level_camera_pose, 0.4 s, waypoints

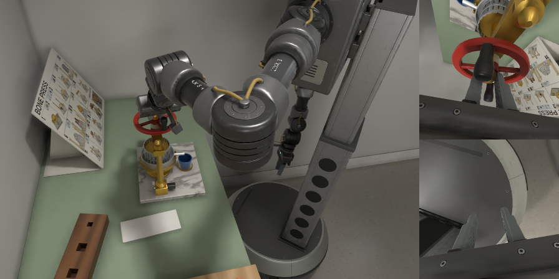R 431 1174 1105, -14 97 -19, 1 19 98, 40. L -127 553 723, -23 81 55, -93 -1 -38, 21. Base. Camera 1572, 4 66 75, 100 -6 0
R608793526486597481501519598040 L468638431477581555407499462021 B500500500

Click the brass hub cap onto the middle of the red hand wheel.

R608794526 L468638431478580555407500463032 B500500499
